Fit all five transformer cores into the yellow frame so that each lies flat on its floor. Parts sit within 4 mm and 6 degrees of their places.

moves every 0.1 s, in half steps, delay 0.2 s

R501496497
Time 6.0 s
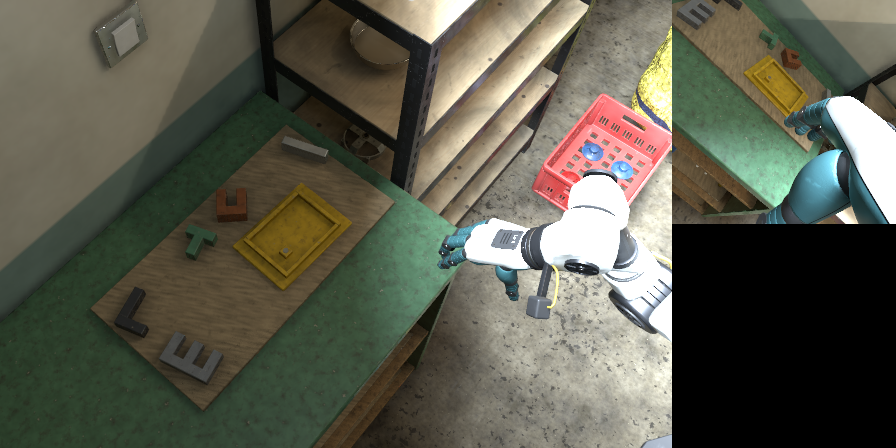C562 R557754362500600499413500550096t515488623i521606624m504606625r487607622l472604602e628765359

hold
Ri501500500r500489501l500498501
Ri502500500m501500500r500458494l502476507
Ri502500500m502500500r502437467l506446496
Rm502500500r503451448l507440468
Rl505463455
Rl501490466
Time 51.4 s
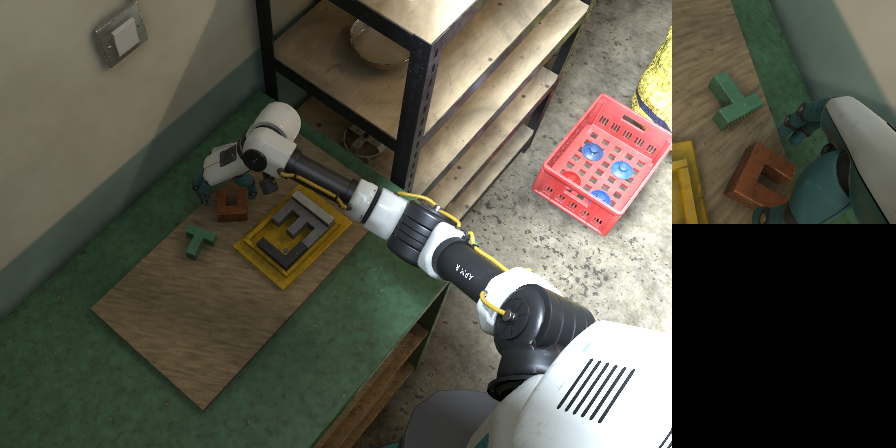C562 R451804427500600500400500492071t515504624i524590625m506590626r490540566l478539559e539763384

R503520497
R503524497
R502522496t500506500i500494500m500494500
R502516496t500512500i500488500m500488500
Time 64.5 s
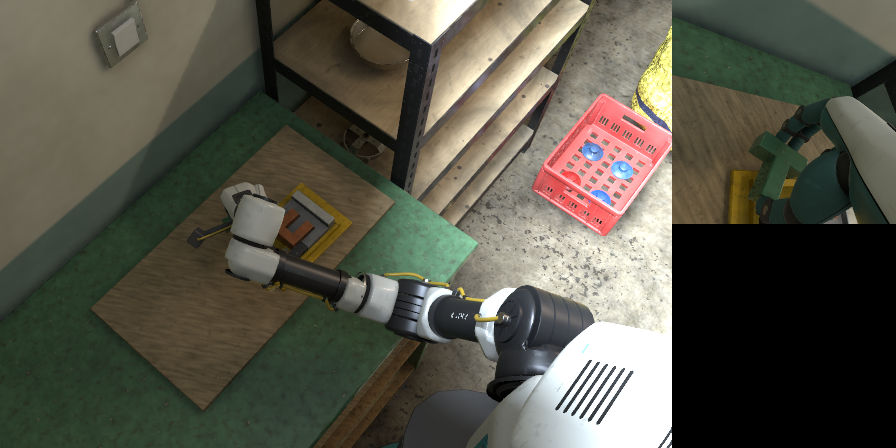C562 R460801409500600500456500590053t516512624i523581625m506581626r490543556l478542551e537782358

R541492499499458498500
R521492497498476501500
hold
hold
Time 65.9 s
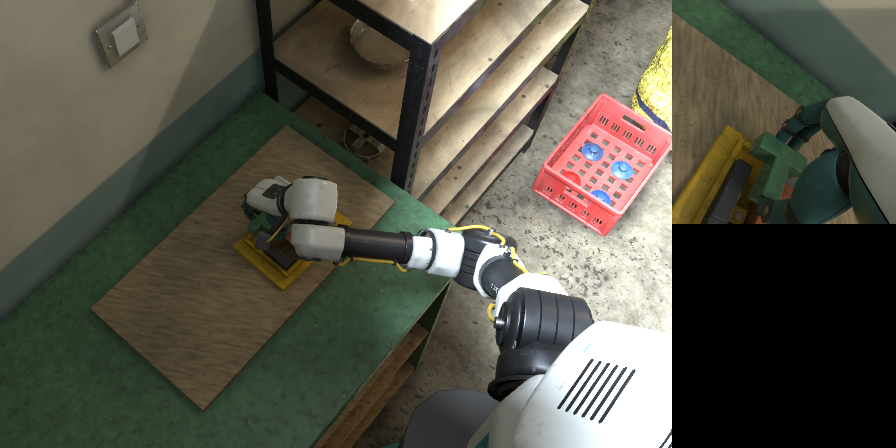C562 R471800410499600500426500567053t515512624i523581626m506581626r490543556l478542551e566775378

R499504498502502499500
R499510498
R500514497
R500516497500500500500
R500516497
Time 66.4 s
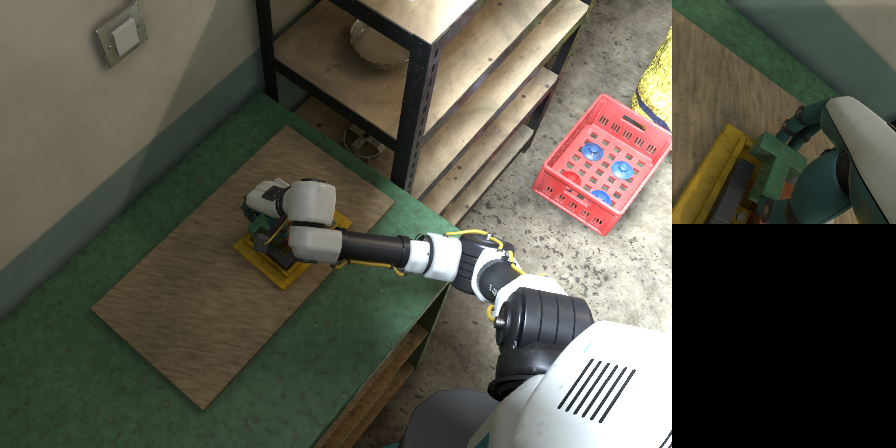C562 R471803410500600500426500568053t515512624i523581626m506581626r490543556l478542551e565776377

R500510497
hold
hold
hold
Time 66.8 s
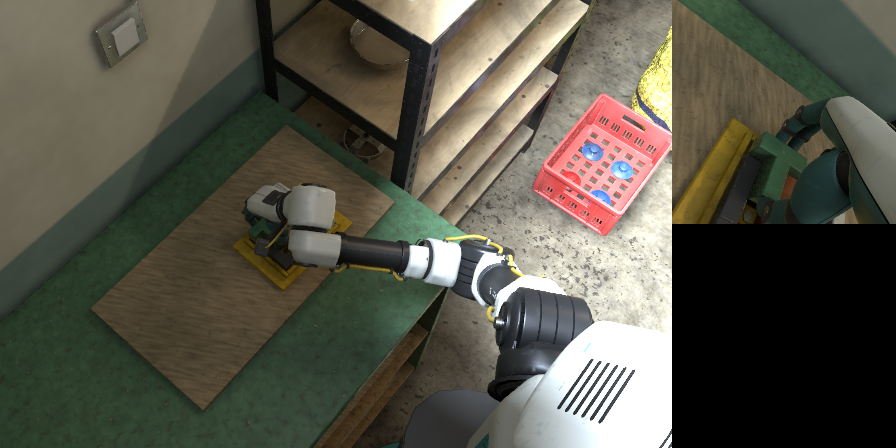C562 R471806410500600500426500568053t515512624i523581626m506581626r490543556l478542551e565778375

R502496496
R503498495501502502500
R502502496
R503506497
R502510499
R500510497
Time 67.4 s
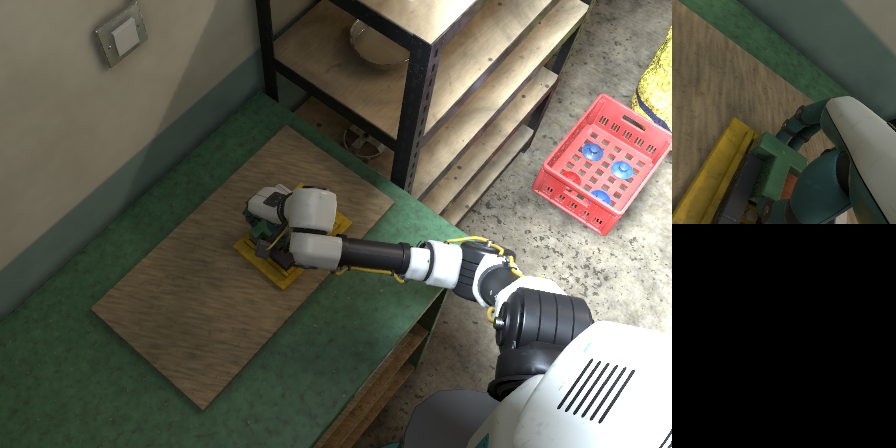C562 R471807410500600500427499568053t515512624i523581626m506581626r490543556l478542551e566778374

R500506497
R500502497500498500500
hold
R500496497500500500500
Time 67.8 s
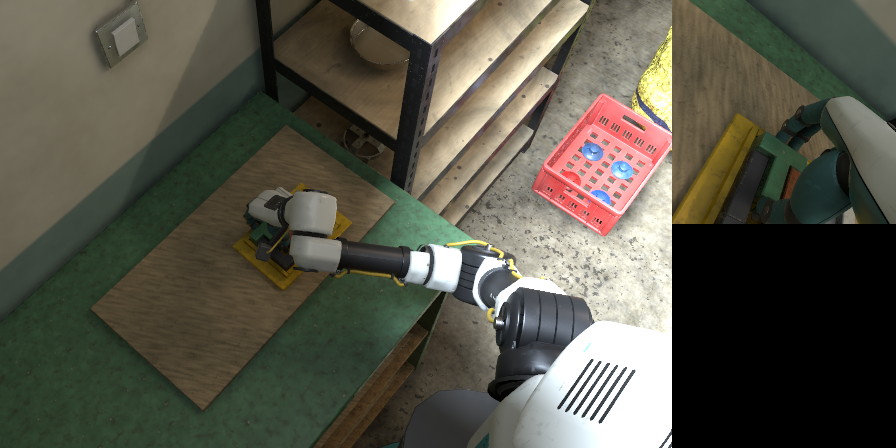C562 R471810410500600500427500568053t515512624i523581626m506581626r490543556l478542551e566779373

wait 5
R500496497
hold
hold
R500498497t501511499i500494500m500494499
Rt500499500i500499500m500499500
Rt500498500i500502500m500502500
Rt500496500i500504500m500504500
Rt500496500i500505500m500505500r500499502l500499501
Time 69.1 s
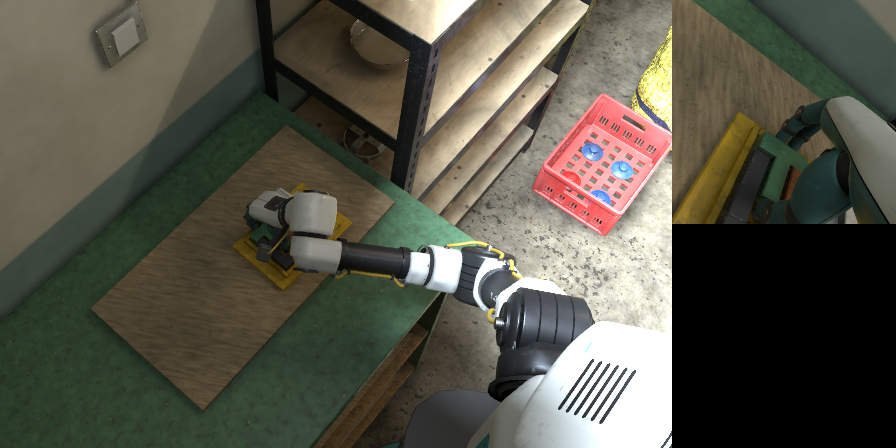C562 R471811410500600500427500568056t515510624i523582626m506582626r490543556l478542551e566779373

Rr501497503l501497503
Rt500499500i500501500r500498506l501498505
Rr500499504
R500486497r500500503
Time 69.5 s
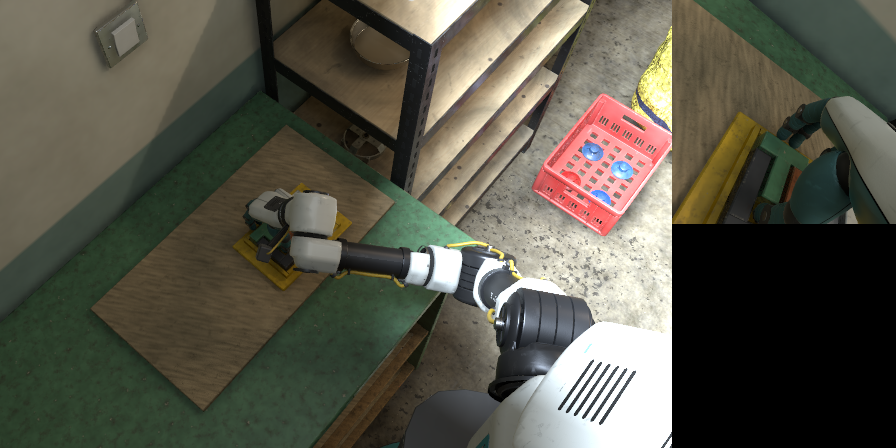C562 R471811409500600500427500568065t515507624i523586626m506586626r490540558l478539553e566779373

R500468497r500500502l500500502
R502442496r500500502
R507420496r500500502l500500502
R517408496r500500502
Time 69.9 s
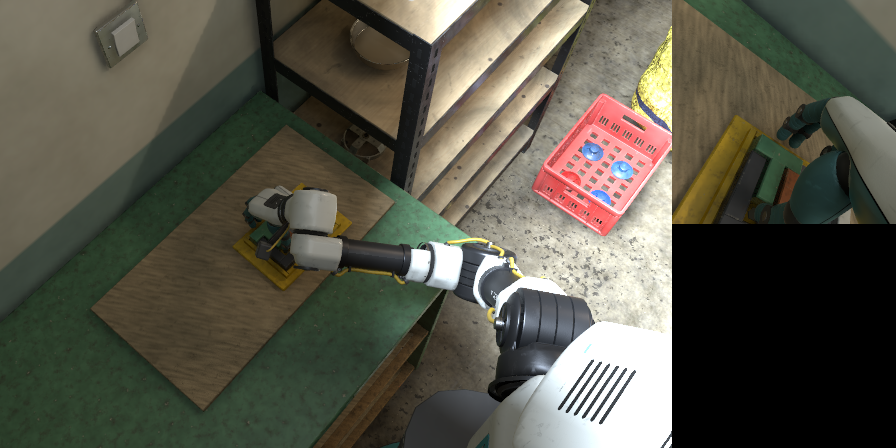C562 R471807409500600500427500568065t515507624i523586626m506587626r490540563l478539557e566779374

R529414494r500500502l501500502
R532432491r500500502
R526452491
R516472491
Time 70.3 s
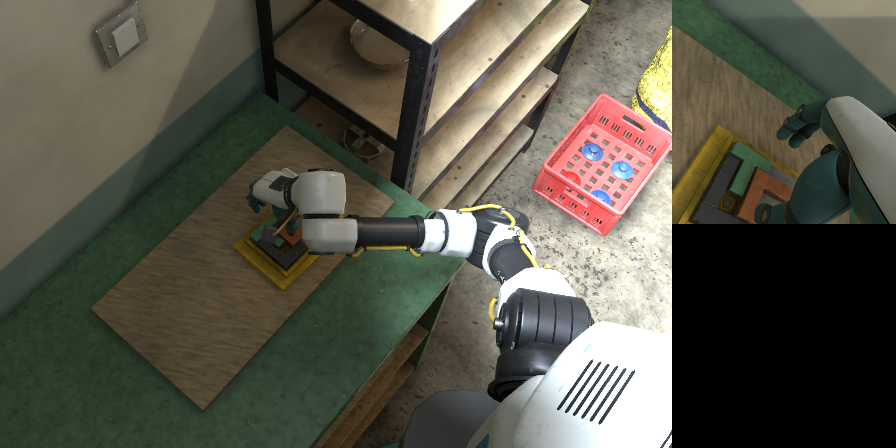C562 R476790409500600501427499568065t515507624i523586626m506587626r490540565l479539559e570768385

hold
hold
hold
hold
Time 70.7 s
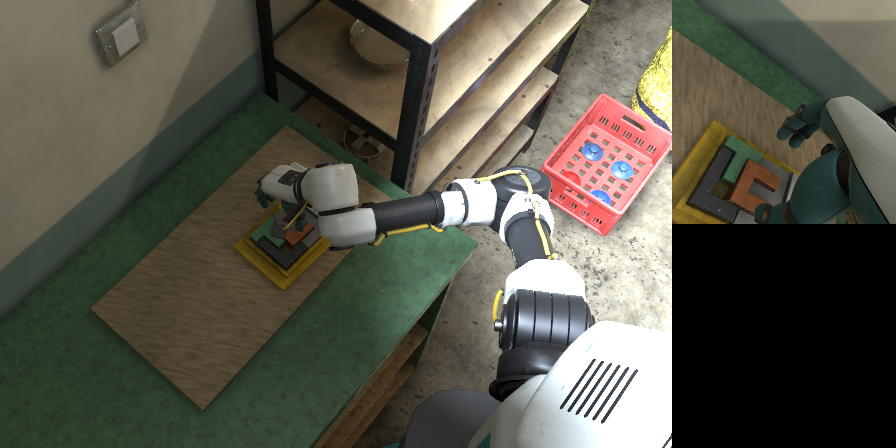C562 R479786408500600500427500568065t515507624i523586626m506587626r490540566l479539559e577754395

hold
hold
hold
hold
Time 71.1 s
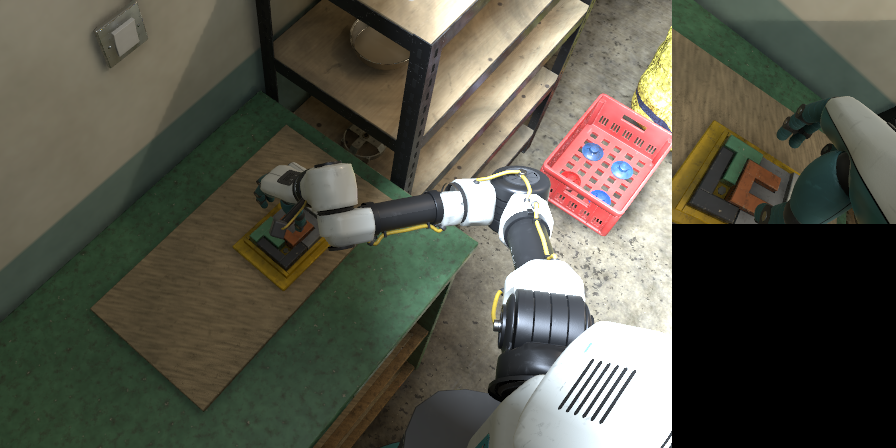C562 R479786408500600500427500568065t515507624i523586626m506587626r490540566l479539559e577754395

hold
hold
hold
hold
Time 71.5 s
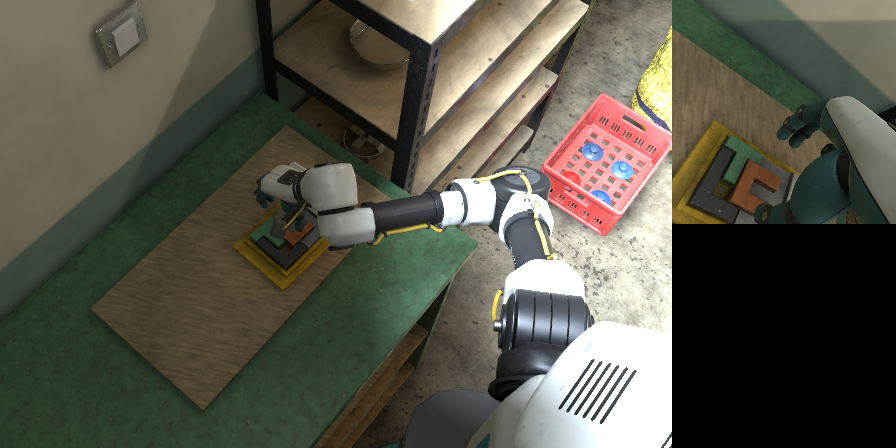C562 R479786408500600500427500568065t515507624i523586626m506587626r490540566l479539559e577754395

done
